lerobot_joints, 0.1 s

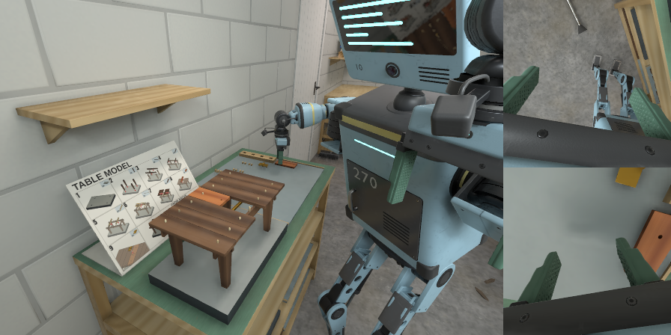R joints 109 140 -102 121 -96 81 4, 80 -613 88, 0 1 -100, -39 -92 -1, 68. L joints 150 55 -95 98 120 -115 49, 400 318 441, 0 0 -100, 0 -100 0, 110. Torso joints 472. Base. Camera 699 459 621, -36 -83 -43, -92 39 1
{"right_j1.pos": 109.1, "right_j2.pos": 140.2, "right_j3.pos": -102.3, "right_j4.pos": 120.6, "right_j5.pos": -96.3, "right_j6.pos": 80.7, "right_j7.pos": 4.2, "right_grip.pos": 62, "left_j1.pos": 150.2, "left_j2.pos": 54.7, "left_j3.pos": -95.1, "left_j4.pos": 97.8, "left_j5.pos": 120.0, "left_j6.pos": -114.9, "left_j7.pos": 49.0, "left_grip.pos": 100, "t1.pos": 471.5, "forward.pos": 0.0, "left.pos": 0.0, "turn_left.pos": 0.0}

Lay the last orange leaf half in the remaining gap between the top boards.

{"right_j1.pos": 109.8, "right_j2.pos": 142.2, "right_j3.pos": -104.1, "right_j4.pos": 115.3, "right_j5.pos": -97.0, "right_j6.pos": 78.9, "right_j7.pos": 6.3, "right_grip.pos": 62, "left_j1.pos": 150.3, "left_j2.pos": 54.6, "left_j3.pos": -95.1, "left_j4.pos": 97.7, "left_j5.pos": 120.0, "left_j6.pos": -115.0, "left_j7.pos": 49.0, "left_grip.pos": 100, "t1.pos": 470.5, "forward.pos": 0.1, "left.pos": 0.2, "turn_left.pos": 0.0}
